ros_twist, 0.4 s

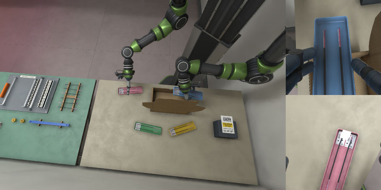R 457 -238 122, 44 -2 -90, -32 -94 -14, 126, tips 0 -75 146, 12 74 147, -12 74 147. L 212 138 191, -31 43 -85, 88 47 -8, 48, tips 0 33 145, 12 -31 147, -12 -33 147. Base. Camera 643 151 995, -24 -26 -94, -71 71 -1

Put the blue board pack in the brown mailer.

right_twist: {linear: {x: 0.001, y: -0.002, z: -0.001}, angular: {x: 0.00, y: 0.00, z: 0.00}}
right_gripper: {position: 0.126}
right_thumb: {thumb_x: 0.000, thumb_y: 0.000, thumb_z: 0.000}
right_index: {index_x: 0.000, index_y: 0.000, index_z: 0.000}
right_middle: {middle_x: 0.000, middle_y: 0.000, middle_z: 0.000}
left_twist: {linear: {x: 0.139, y: -0.110, z: -0.146}, angular: {x: 0.16, y: 0.16, z: 0.06}}
left_gripper: {position: 0.025}
left_thumb: {thumb_x: 0.000, thumb_y: 0.000, thumb_z: 0.000}
left_index: {index_x: 0.000, index_y: -0.004, index_z: 0.001}
left_middle: {middle_x: 0.000, middle_y: 0.001, middle_z: -0.002}
cmd_vel: {linear: {x: 0.000, y: 0.000}, angular: {z: 0.000}}
